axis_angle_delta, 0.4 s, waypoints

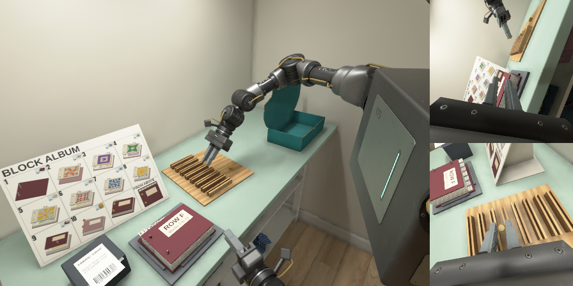R 605 -274 87, 38 57 -73, 82 -57 -1, 17. L 425 42 71, 76 -65 4, -6 -14 -99, 14. Base. Camera 299 459 620, 30 -82 -50, -95 -32 -5

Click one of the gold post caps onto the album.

right position: 0.8 10.1 0.7; rotation: 0.00 -0.01 -1.00 6.7; gripper: 0.0
left position: -0.9 0.1 0.1; rotation: -0.32 -0.10 -0.94 0.9
base: 0.0 0.0 0.0
